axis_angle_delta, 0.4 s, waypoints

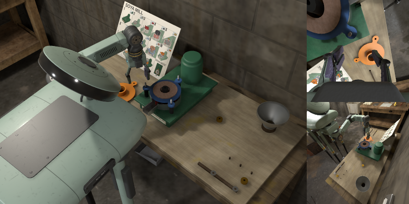R 596 205 173, 1 0 -100, -86 51 -1, 78. Base. Camera -303 -647 1285, 53 45 -72, 61 -79 -5

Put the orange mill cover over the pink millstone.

position: -2.3 11.2 -7.6; rotation: 0.04 -0.01 -1.00 6.3
base: 0.0 0.0 0.0
